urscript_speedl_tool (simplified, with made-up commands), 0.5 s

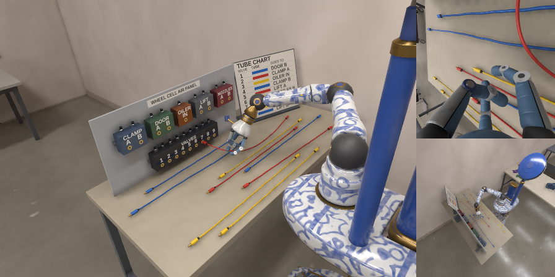R 30 722 1098, -57 79 -25, 73 62 30, 31, tips 0 28 103, 18 10 146, -18 10 147. Base. Camera 814, -5 51 86, 100 9 0

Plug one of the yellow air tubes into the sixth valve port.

speedl(in_tool([-0.055, 0.025, 0.039, 0.11, -0.39, -0.51]), a=5)
rq_move(200)
set_thumb([0.000, 0.000, 0.000])
set_index([0.000, 0.000, 0.000])
set_middle([0.000, 0.000, 0.000])
set_base([0.000, 0.000, 0.000])
